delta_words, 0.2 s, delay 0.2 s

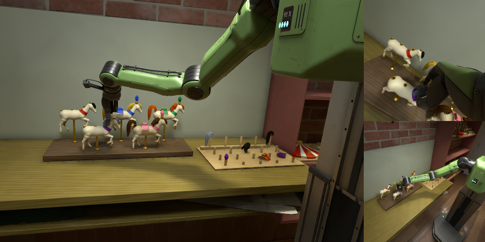R -271 262 981, -1 100 7, -26 -7 96, 25, tips 15 19 124, 15 75 126, 7 43 73, -10 40 65. Base. Camera 412, 2 25 97, 100 -7 0

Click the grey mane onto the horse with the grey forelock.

R right 1 up 13 tipaway 1 open 1t500501500i500500500m500500501r500500501 B500500500
